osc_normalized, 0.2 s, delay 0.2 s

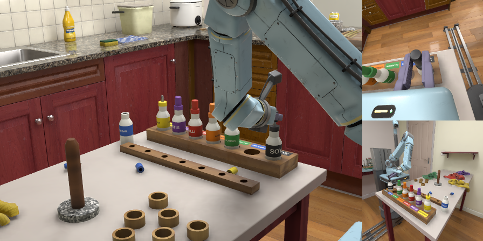R 450 -252 149, -1 -94 -34, -100 1 0, 18. Camera -103 737 506, 63 -71 -31, -76 -65 -3

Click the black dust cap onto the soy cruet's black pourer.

[-0.002, -0.003, -0.040, 0.000, 0.000, 0.000, 1.00]
